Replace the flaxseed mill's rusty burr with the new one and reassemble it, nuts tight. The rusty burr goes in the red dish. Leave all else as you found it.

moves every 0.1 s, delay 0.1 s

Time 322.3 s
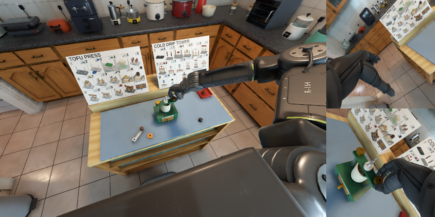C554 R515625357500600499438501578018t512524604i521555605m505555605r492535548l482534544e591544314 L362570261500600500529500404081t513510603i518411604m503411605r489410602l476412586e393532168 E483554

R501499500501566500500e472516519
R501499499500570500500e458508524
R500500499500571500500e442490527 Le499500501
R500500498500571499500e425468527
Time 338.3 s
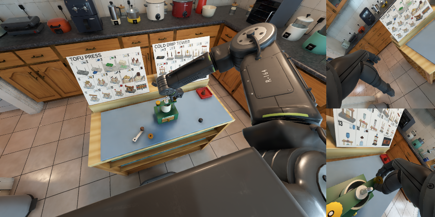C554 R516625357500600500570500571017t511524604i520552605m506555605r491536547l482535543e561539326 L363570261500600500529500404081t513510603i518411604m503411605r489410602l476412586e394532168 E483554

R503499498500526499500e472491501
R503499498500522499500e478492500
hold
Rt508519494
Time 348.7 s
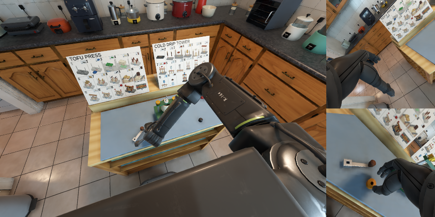C554 R479655315500600499469500595032t512517604i520562605m505562605r492534555l482533550e537565326 L363570261500600500529500404081t513510603i518411604m503411605r489410602l476412586e394532169 E483554

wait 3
R501499500
hold
hold
R501511501t500495500i500504500m500505500
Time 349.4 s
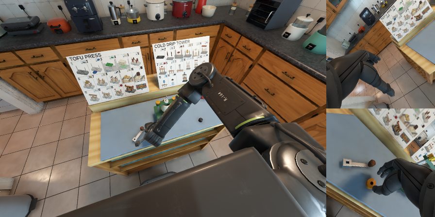C554 R480655315500600500469500595032t512517604i520562605m505562605r492534555l482533550e538566326 L363570261500600500529500404081t513510603i518411604m503411605r489410602l476412586e394532169 E483554

R501522501e501521495
R501530501e504529493
R501528500e504529492
R502519499
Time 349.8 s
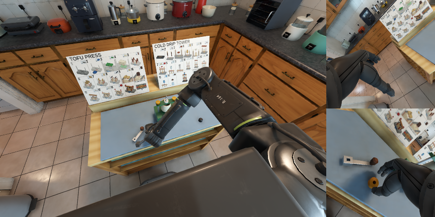C554 R480661316500600499470501595040t512513604i520566605m505566605r492534555l482533550e538571325 L363570261500600500529500404081t513510603i518411604m503411605r489410602l476412586e394532169 E483554

R502510499
hold
hold
hold
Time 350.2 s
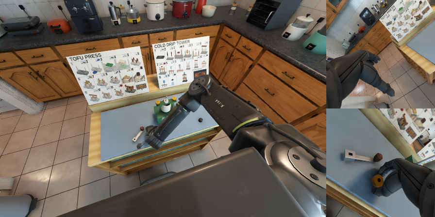C554 R480666316500600500469500595041t512513604i520566605m505566605r492534555l482533550e539576323 L363570261500600500529500404081t513510603i518411604m503411605r489410602l476412586e394532169 E483554

hold
Rt500504500i500498500m500497500
Rt500506500i500495500m500495500
hold
Rt500505500i500496500m500495500
Rt500504500i500496500m500495500
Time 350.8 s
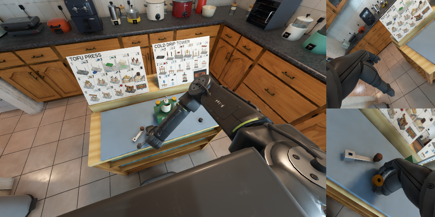C554 R480666316500600500469500595033t512517604i520562605m505563605r492534555l482533550e539576323 L363570261500600500529500404081t513510603i518411604m503411605r489410602l476412586e394532169 E483554

Rt500504500i500496500m500495500
Rt500501500i500499500m500495500
Rm500499500
Rt501507499i499498500m500497499
R501500499t501513497i499495499m500495498r500500497l500500498
R501498499t502516496i499493499m500492498
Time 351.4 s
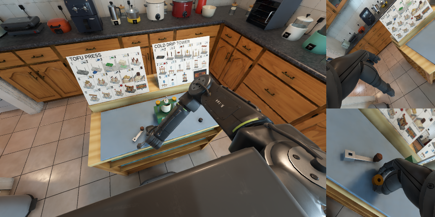C554 R480666316500600500469500595028t512519605i520560605m505560606r492534555l482533550e539576323 L363570261500600500529500404081t513510603i518411604m503411605r489410602l476412586e394532169 E483554

R501490499i499492498m500492497l501500498
R501478500m500491497r500500498l501501498
R501459500t501514496i499492498r500500498e505473508
R501443500t500510498i500495499m500494499r500500498l500500498e507462510
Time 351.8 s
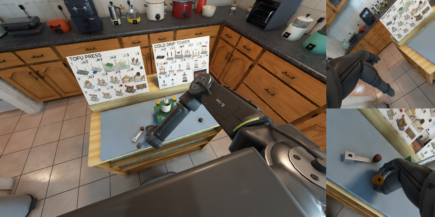C554 R480663315500600500470500595025t513521604i520559605m506559605r492534552l483533547e540574324 L363570261500600500529500404081t513510603i518411604m503411605r489410602l476412586e394532169 E483554

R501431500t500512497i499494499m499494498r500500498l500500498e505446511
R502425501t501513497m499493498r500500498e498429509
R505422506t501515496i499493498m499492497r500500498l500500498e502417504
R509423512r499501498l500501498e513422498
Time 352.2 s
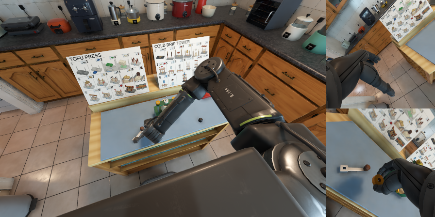C554 R480643316499600500470500595025t512521604i520559605m505559605r492534550l482533545e542558327 L363570261500600500529500404081t513510603i518411604m503411605r489410602l476412586e394532169 E483554

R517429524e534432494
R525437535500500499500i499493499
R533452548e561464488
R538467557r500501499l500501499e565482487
